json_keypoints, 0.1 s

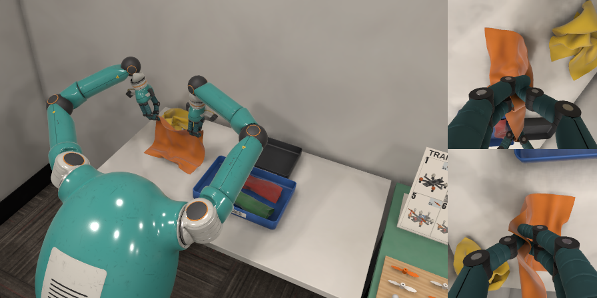R 565 22 135, 12 7 -99, -99 2 -12, 0, tips 0 -4 146, 12 2 146, -12 4 147. L 558 205 152, 12 -32 -94, 99 4 11, 0, tips 0 1 144, 12 2 145, -12 -3 147. Base. Camera -632 -590 1163, 71 29 -64, 42 -91 5
{"right": {"points": [550.4, 14.3, 253.8, 574.7, 22.2, 136.1, 554.8, 22.6, 133.8], "thumb": [0.0, -4.0, 145.9], "index": [11.5, 2.4, 146.1], "middle": [-11.5, 4.3, 147.5]}, "left": {"points": [543.6, 244.0, 264.5, 568.0, 205.6, 153.0, 548.2, 204.7, 150.7], "thumb": [0.0, 0.5, 143.5], "index": [11.5, 1.5, 145.4], "middle": [-11.5, -2.8, 146.9]}, "base": [0.0, 0.0, 0.000]}

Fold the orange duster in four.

{"right": {"points": [561.7, 15.0, 242.9, 585.3, 22.2, 125.1, 565.4, 22.6, 122.8], "thumb": [0.0, 23.2, 128.4], "index": [11.5, -17.7, 135.0], "middle": [-11.5, -18.3, 134.4]}, "left": {"points": [554.4, 242.9, 253.9, 578.6, 205.7, 142.0, 558.8, 205.0, 139.7], "thumb": [0.0, -21.5, 128.9], "index": [11.5, 18.8, 135.5], "middle": [-11.5, 17.8, 134.8]}, "base": [0.0, 0.1, 0.000]}
